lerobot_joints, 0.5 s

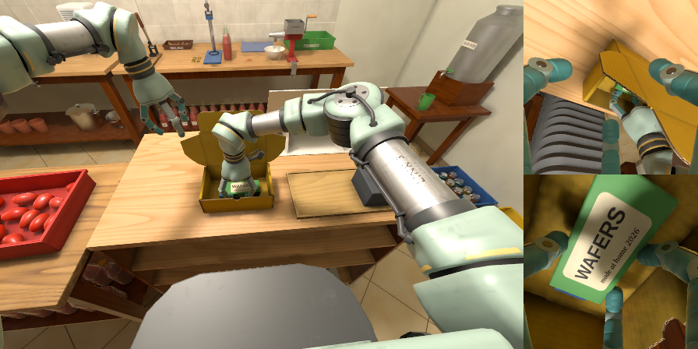R joints 95 2 -115 76 -101 80 47, 528 31 887, 0 0 -100, -100 0 0, 60, tips 0 -48 147, 26 19 144, -27 20 145. L joints 113 25 -117 58 -85 99 -30, 627 201 1084, -1 -18 -98, 90 -44 7, 75, tips 0 45 146, 39 -23 146, -39 -23 146. Torso joints 380. Base. Camera 108 -6 1414, 68 -7 -73, -9 -100 0
{"right_j1.pos": 95.4, "right_j2.pos": 2.3, "right_j3.pos": -114.8, "right_j4.pos": 75.7, "right_j5.pos": -100.9, "right_j6.pos": 80.1, "right_j7.pos": 47.3, "right_grip.pos": 42, "right_thumb_x.pos": 0.0, "right_thumb_y.pos": -48.3, "right_thumb_z.pos": 146.9, "right_index_x.pos": 26.0, "right_index_y.pos": 18.9, "right_index_z.pos": 144.4, "right_middle_x.pos": -26.6, "right_middle_y.pos": 19.7, "right_middle_z.pos": 144.7, "left_j1.pos": 112.6, "left_j2.pos": 24.9, "left_j3.pos": -117.4, "left_j4.pos": 58.2, "left_j5.pos": -84.9, "left_j6.pos": 98.9, "left_j7.pos": -30.0, "left_grip.pos": 53, "left_thumb_x.pos": 0.0, "left_thumb_y.pos": 45.3, "left_thumb_z.pos": 146.4, "left_index_x.pos": 39.3, "left_index_y.pos": -22.9, "left_index_z.pos": 146.3, "left_middle_x.pos": -39.3, "left_middle_y.pos": -22.6, "left_middle_z.pos": 146.4, "t1.pos": 379.5, "forward.pos": 0.0, "left.pos": 0.0, "turn_left.pos": 0.0}

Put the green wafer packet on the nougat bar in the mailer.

{"right_j1.pos": 95.1, "right_j2.pos": 2.3, "right_j3.pos": -114.9, "right_j4.pos": 75.6, "right_j5.pos": -101.1, "right_j6.pos": 79.8, "right_j7.pos": 47.5, "right_grip.pos": 32, "right_thumb_x.pos": 0.0, "right_thumb_y.pos": -42.8, "right_thumb_z.pos": 146.4, "right_index_x.pos": 25.9, "right_index_y.pos": 16.8, "right_index_z.pos": 144.8, "right_middle_x.pos": -25.6, "right_middle_y.pos": 17.7, "right_middle_z.pos": 144.7, "left_j1.pos": 112.6, "left_j2.pos": 24.9, "left_j3.pos": -117.4, "left_j4.pos": 58.2, "left_j5.pos": -84.9, "left_j6.pos": 98.9, "left_j7.pos": -30.0, "left_grip.pos": 52, "left_thumb_x.pos": 0.0, "left_thumb_y.pos": 45.3, "left_thumb_z.pos": 146.4, "left_index_x.pos": 38.9, "left_index_y.pos": -22.7, "left_index_z.pos": 146.2, "left_middle_x.pos": -39.5, "left_middle_y.pos": -22.5, "left_middle_z.pos": 146.3, "t1.pos": 379.6, "forward.pos": 0.0, "left.pos": -0.2, "turn_left.pos": 0.0}
